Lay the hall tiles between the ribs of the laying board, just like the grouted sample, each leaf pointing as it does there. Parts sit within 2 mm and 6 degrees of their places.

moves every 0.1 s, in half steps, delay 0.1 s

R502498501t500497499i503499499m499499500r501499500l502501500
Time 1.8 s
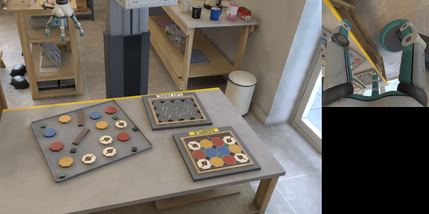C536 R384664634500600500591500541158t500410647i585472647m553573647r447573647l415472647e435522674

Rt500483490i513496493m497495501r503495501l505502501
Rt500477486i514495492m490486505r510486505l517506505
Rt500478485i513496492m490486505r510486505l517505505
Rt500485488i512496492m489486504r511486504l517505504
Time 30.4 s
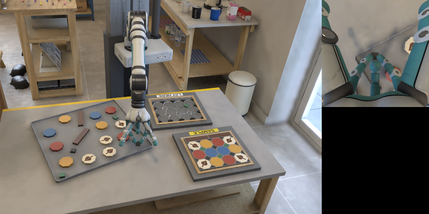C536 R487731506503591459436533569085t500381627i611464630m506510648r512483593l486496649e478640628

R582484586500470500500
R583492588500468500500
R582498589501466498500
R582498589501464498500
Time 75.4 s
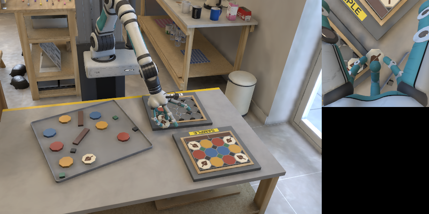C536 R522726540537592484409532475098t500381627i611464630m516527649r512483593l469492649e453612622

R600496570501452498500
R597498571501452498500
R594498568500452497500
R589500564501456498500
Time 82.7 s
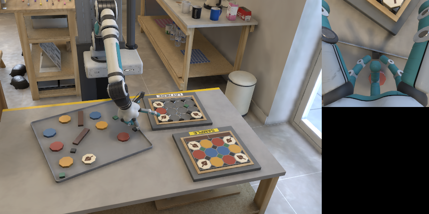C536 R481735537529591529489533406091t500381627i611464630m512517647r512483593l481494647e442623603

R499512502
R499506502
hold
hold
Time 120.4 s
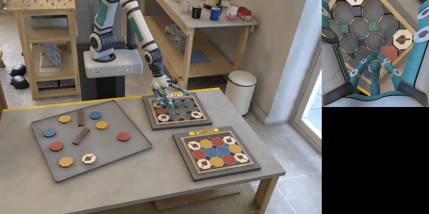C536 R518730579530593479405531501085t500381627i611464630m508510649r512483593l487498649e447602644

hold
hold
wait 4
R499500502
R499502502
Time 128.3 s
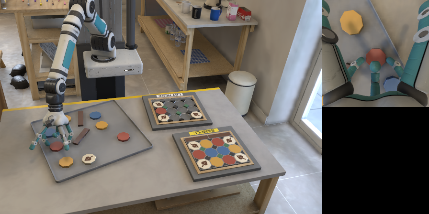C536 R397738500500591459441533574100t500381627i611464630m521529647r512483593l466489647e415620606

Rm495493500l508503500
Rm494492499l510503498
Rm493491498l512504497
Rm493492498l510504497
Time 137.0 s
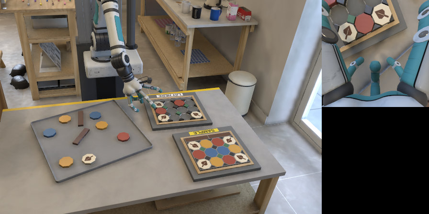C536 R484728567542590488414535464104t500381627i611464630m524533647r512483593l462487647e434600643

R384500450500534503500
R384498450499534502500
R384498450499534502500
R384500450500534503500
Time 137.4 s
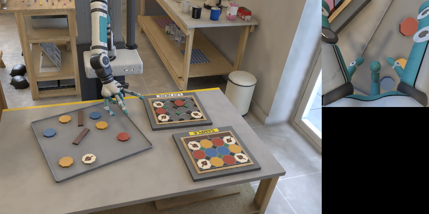C536 R455728554536590477407535490104t500381627i611464630m524533647r512483593l462487647e428600640

R384500450500532503500
R384500450500532503500
R384500450500530503500
R385498448500528503500
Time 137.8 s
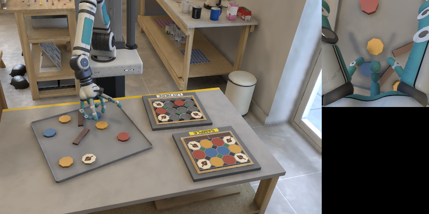C536 R432728544530591470407534511104t500381627i611464630m524533647r512483593l462487647e424602636

R385498448500528503500
R385500451500526500500
R388504454500524500500
R396506454500522503500
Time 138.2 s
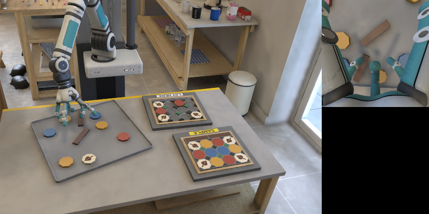C536 R404729531523591465412534532104t500381627i611464630m524533647r512483593l462487647e414607626

R413512461500518503500
R433520472499514502500
R457520483499508502500
R476514491499504502500
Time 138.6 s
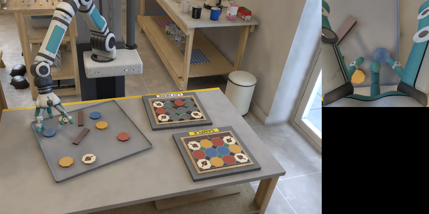C536 R387732524518591463416533542104t500381627i611464630m524533647r512483593l462487647e408611620

R490506497
hold
hold
hold
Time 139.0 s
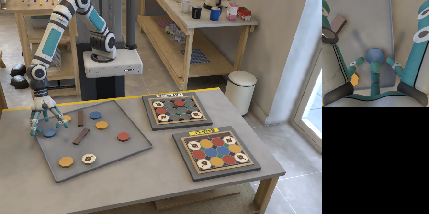C536 R384734522517591463416533544104t500381627i611464630m524533647r512483593l462487647e406613618

hold
hold
R503500503
hold
hold
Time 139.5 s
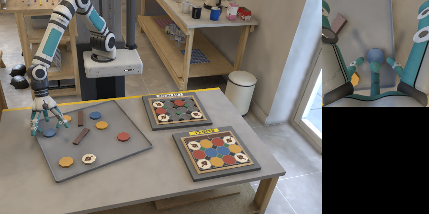C536 R384734523517591463416533544104t500381627i611464630m524533647r512483593l462487647e406613618

hold
R500504503500502500500
R500512503
R502516501
R500512500
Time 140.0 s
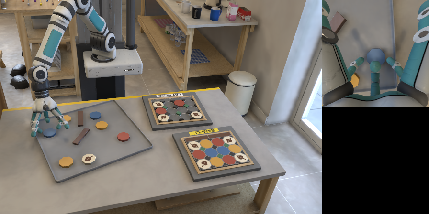C536 R384736523516591463417533544104t500381627i611464630m524533647r512483593l462487647e406613617

R499506502
hold
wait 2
Rm495493501l508503501
hold
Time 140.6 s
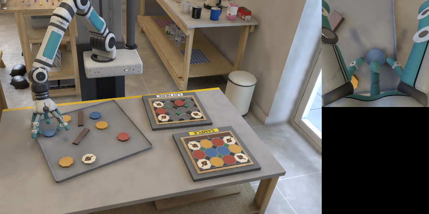C536 R384738523516591463417533544104t500381627i611464630m524533647r512483593l462487647e406614616

Rm495493501l508503501
Rm494492499l509503499
Rm494492498l509503499
Rm492491497l511505498
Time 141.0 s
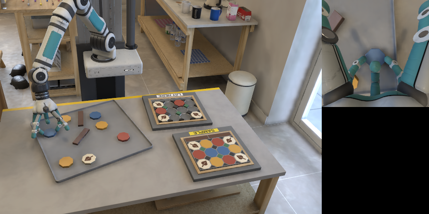C536 R384738523516591463417533544099t500381627i611464630m520526648r512483593l469489648e406614616

Rl511506497
Rm493493497l513508495
Rl514510494
Rl513511494
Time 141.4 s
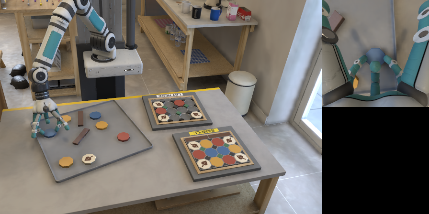C536 R384738523516591463417533544097t500381627i611464630m520524648r512483593l472489649e406614616

hold
hold
R500486500
R503470503
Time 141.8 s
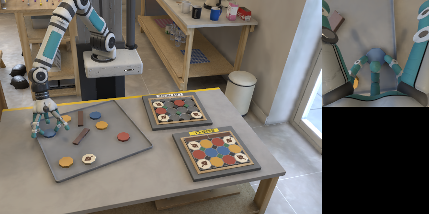C536 R384737523516591463417533544099t500381627i611464630m522525649r512483593l473493648e406614617

R525460510500494500500
R551458520500488500500
R579462530500482500500
R604470537500476500500
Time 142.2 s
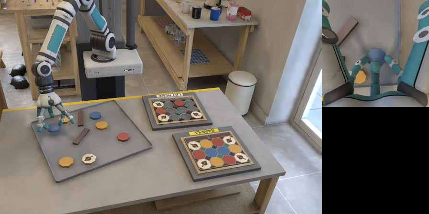C536 R392729525519591464414533539099t500381627i611464630m522525649r512483593l472494648e410610621

R614482540500472500500
R615492542500472500500
R615496542500470500500
R614496543501468498500
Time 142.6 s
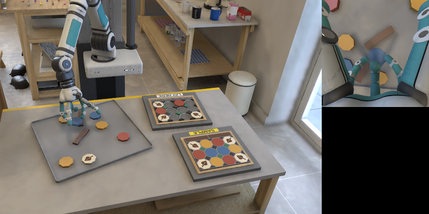C536 R417726534525592468408532520099t500381627i611464630m522525649r512483593l472494648e419604630

R614498543500468497500
R614498540500468497500
R614498540501466498500
R615498542501464498500
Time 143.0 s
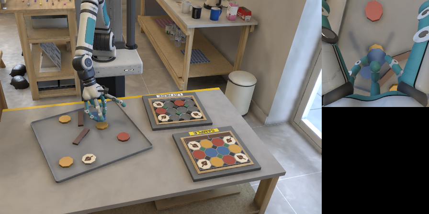C536 R447726545533592477406532494099t500381627i611464630m522525649r512483593l472494648e427602636

R614498543501464498500
R614498540500464497500
R614498540500464497500
R615498542501466498500
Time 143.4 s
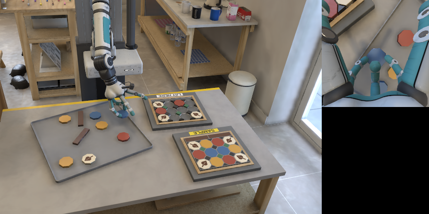C536 R469726553538592485410532471099t500381627i611464630m522525649r512483593l472494648e431601637

R615496542501466498500
R614498540500466497500
R614498540500466497500
R614496540500466497500
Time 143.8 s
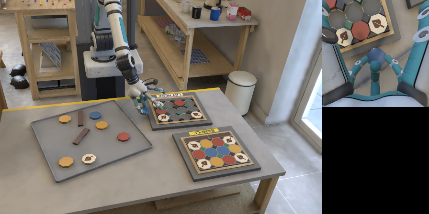C536 R495726563540592496420533449099t500381627i611464630m522525649r512483593l472494648e438602636

R610500539501468498500
R604500537500472500500
R586504531500476497500
R565506524500482497500
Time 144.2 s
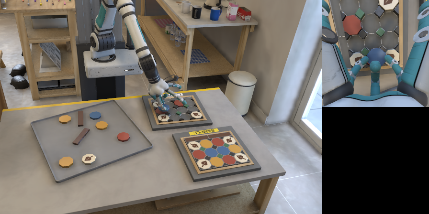C536 R519727571539592505434532432099t500381627i611464630m522525649r512483593l472494648e447605634

R541506515501490498500
R522504508501494498500
R507504503
R502504501
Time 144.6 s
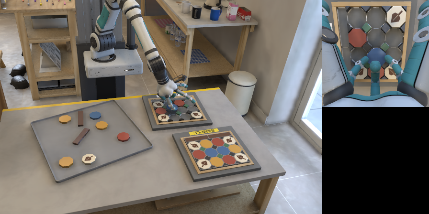C536 R528729574539591509440533427099t500381627i611464630m522525649r512483593l472494648e453607631

hold
R497500500
hold
hold
hold
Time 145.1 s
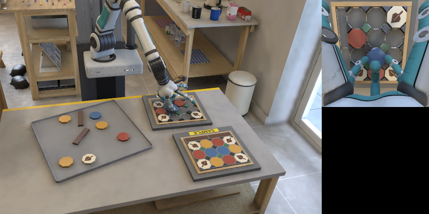C536 R528730574540591509440533427099t500381627i611464630m522525649r512483593l472494648e453608631

hold
R497496500
R496496499
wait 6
R498504506500510500500
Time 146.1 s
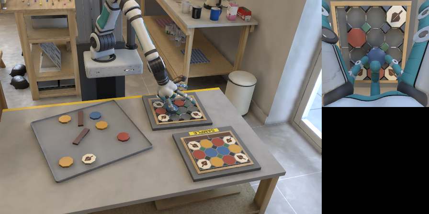C536 R528729574540591509440533427099t500381627i611464630m522525649r512483593l472494648e453608631

R497508507500520500500
R498512506500516500500
R499514502
R497512500
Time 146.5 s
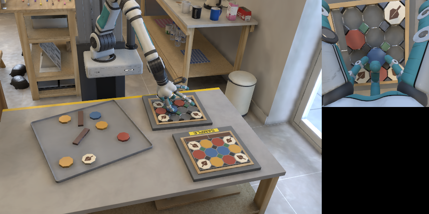C536 R528732575540591505433533434099t500381627i611464630m522525649r512483593l472494648e453607632

R497506500
R499502502
R499500502
hold
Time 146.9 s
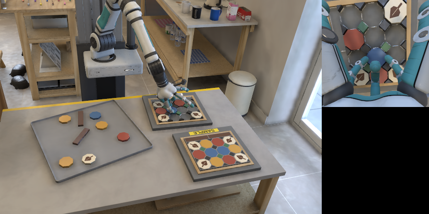C536 R528734575540591505433533434099t500381627i611464630m522525649r512483593l472494648e454608631

hold
Rm504506500l492497500
Rm506508500l493498499
Rm506508500
Rm503505500l492496500
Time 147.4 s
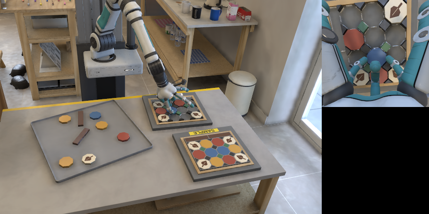C536 R528734575540591505433533434104t500381627i611464630m526531649r512483593l467492647e454608631

Rm499502499l494496500
Rm497500498
Rl498498499
hold
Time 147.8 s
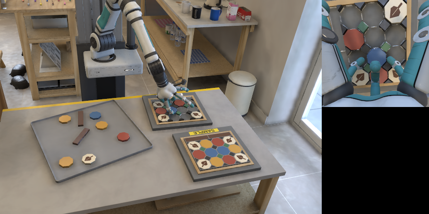C536 R528734575540591505433533434103t500381627i611464630m524532647r512483593l461488647e454608631

Rm499501499l500499499
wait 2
R497484500
R494472498
R480474484500506500500
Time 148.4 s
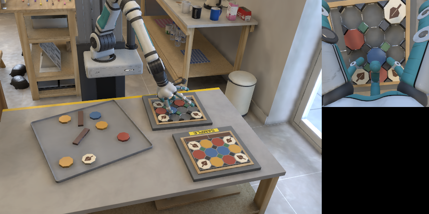C536 R528732575540591505433533434104t500381627i611464630m524533647r512483593l461488646e454608631

R460484463500514500500
R436492439499520502500
R419494422499524502500
R413494414499528502500
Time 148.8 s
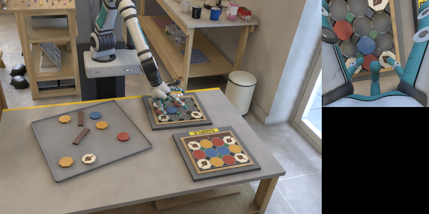C536 R517729564540592500425533442104t500381627i611464630m524533647r512483593l461488646e450607631

R409496412500530503500
R408498413500528503500
R408498413500528503500
R409498412500528503500
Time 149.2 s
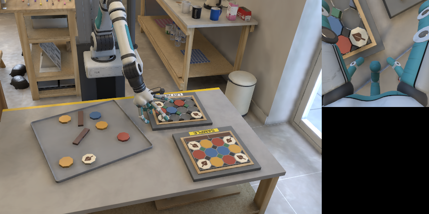C536 R497728544538592492414532460104t500381627i611464630m524533647r512483593l461488646e444608625

R409498412499526504500
R409498412497526503500
R411498413499524502500
R409498412500524503500
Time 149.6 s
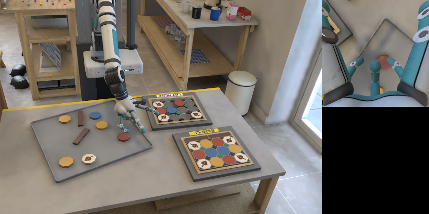C536 R475728521534593484407531480104t500381627i611464630m524533647r512483593l461488646e437613614

R409498412500524503500
R409498412500522503500
R410500414500520503500
R411502416499520502500
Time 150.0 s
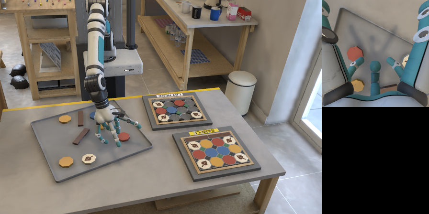C536 R454729501529594480404529497104t500381627i611464630m524533647r512483593l461488646e431621603

R419506419499518502500
R432512435500514503500
R448520450499510502500
R465520467499506502500
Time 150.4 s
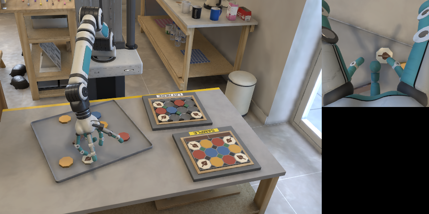C536 R439732486526594477404528507104t500381627i611464630m524533647r512483593l461488646e425632593

R481514482499504502500
R492506494
hold
hold
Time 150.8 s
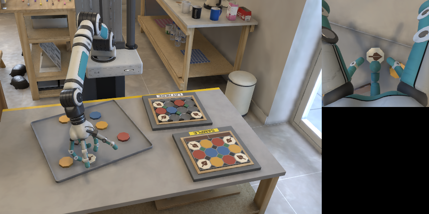C536 R436734483525594477404528509104t500381627i611464630m524533647r512483593l461488646e424635591

hold
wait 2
R503498503
hold
hold
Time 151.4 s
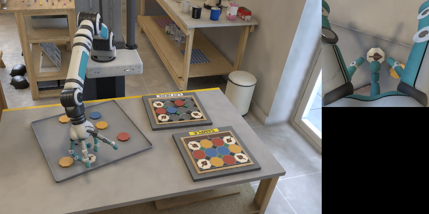C536 R437734483525594477404528509104t500381627i611464630m524533647r512483593l461488646e425634591

hold
R500506500
R500514500500502500500
R500516500
R502512501
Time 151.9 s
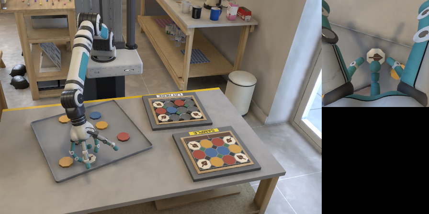C536 R437736483525594477404528510104t500381627i611464630m524533647r512483593l461488646e425635591

hold
hold
R499498502
hold
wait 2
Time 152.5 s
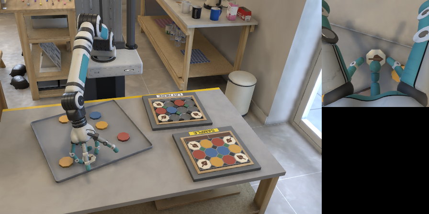C536 R437738483525594476404527510104t500381627i611464630m524533647r512483593l461488646e425636590

Rm495493501l508502501
hold
Rm495493501l508502501
Rm495492499l509503499
Rm496494499
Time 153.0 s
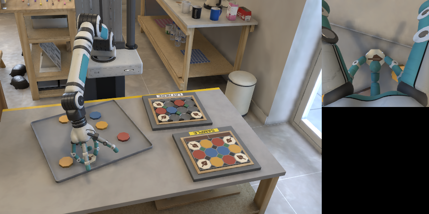C536 R437738483525594476404527510099t500381627i611464630m519527648r512483593l469489648e425636590

Rm493491498l510504498
Rm492490497l510505498
Rm490490496l511506497
Rm487489494l512508496
Rm486491494l514510494
Rm485492494l513511494
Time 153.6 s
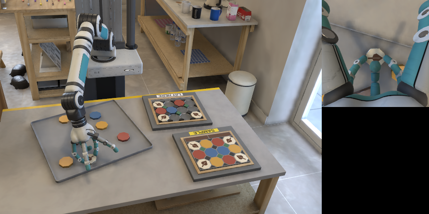C536 R437738483525594477404527510097t500381627i611464630m519523649r512483593l471489649e425636590

hold
R500500503
R500488503
R503472505
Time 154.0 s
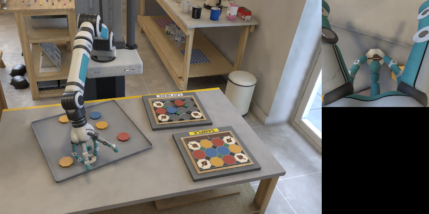C536 R437737483525594476404528510097t500381627i611464630m518524649r512483593l471490649e425636590

R518458519
R538454539
R565462563500502500500
R583472582
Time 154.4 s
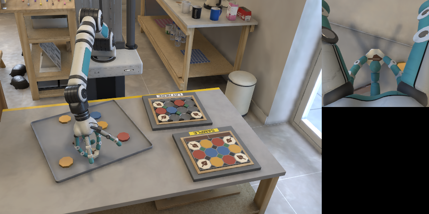C536 R442730487525594476404528510097t500381627i611464630m517526649r512483593l470491649e427629595

R591482588
R592492590
R592496590
R592496590
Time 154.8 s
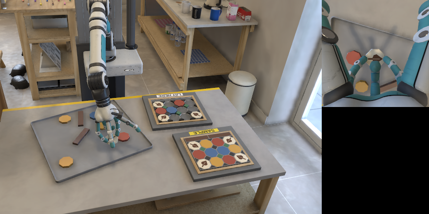C536 R461726506524594476404527511097t500381627i611464630m517526649r512483593l470491649e434617609

R592498590501498498500
R592498590501496498500
R592498590500494500500
R592498590500494500500
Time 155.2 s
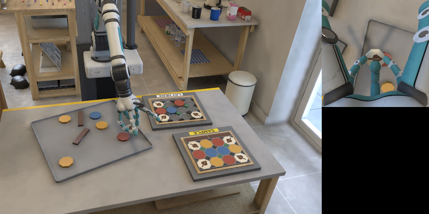C536 R482726526525594476404528510097t500381627i611464630m517526649r512483593l470491649e441610621

R592498590501494498500
R592496590501494498500
R591498591501494498500
R591496588501492498500
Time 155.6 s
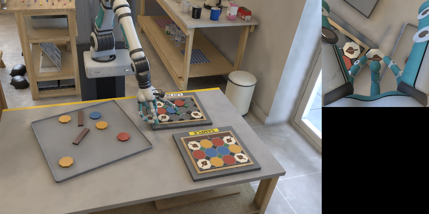C536 R506726548526594477404527505097t500381627i611464630m517526649r512483593l470491649e448605633

R591498588501492498500
R592498590500492500500
R591498591500492500500
R591496588501492498500
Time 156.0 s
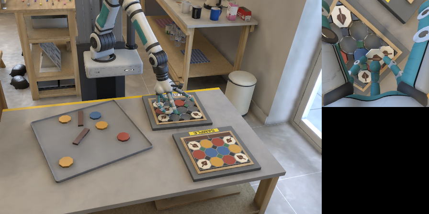C536 R524726566526594479404527500097t500381627i611464630m517526649r512483593l470491649e452605637

R587498586501492498500
R583500582501492498500
R570504569501494498500
R553506553501496498500
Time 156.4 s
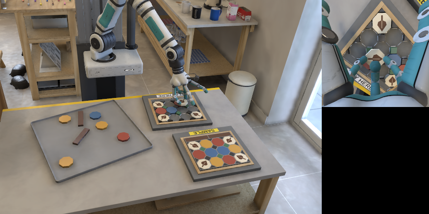C536 R544727585528594481404527494097t500381627i611464630m517526649r512483593l470491649e459606642

R534504535
R516506518
R507506508
R500504503498498499500
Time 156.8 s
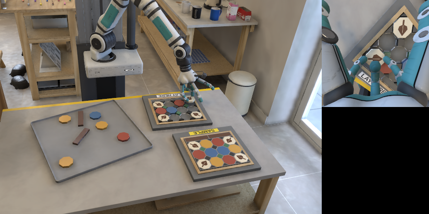C536 R553729593528594481404527493097t500381627i611464630m517526649r512483593l470491649e464608644

hold
R497500500
hold
hold
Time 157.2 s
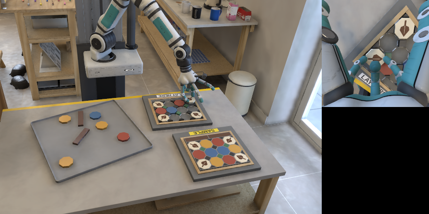C536 R553730593529594481404528492097t500381627i611464630m517526649r512483593l470491649e464608644

hold
hold
hold
R496496502
hold
hold
R497498500
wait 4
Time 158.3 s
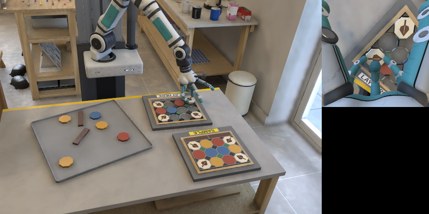C536 R553730593529594481404528492097t500381627i611464630m517526649r512483593l470491649e464608644

hold
R500500500
R503506500498500496500
R501508498
R500510500
R497508500
